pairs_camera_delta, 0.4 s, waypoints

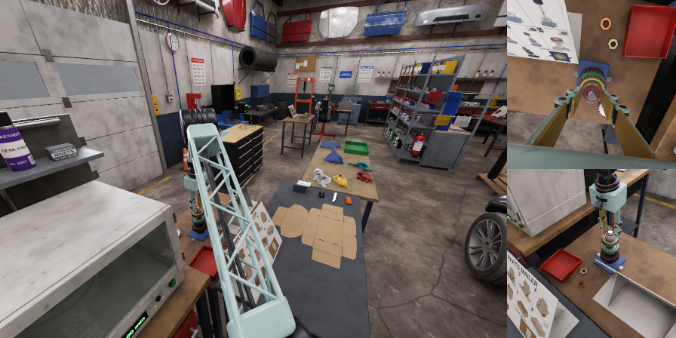R -372 246 1263, -11 88 47, -39 40 -83, 51. Camera 989, 0 -90 -43

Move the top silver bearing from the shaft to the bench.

position x=+1 y=-36 z=-15 rotation rx=+0.1 ry=+0.0 rz=+0.1 grip=-13
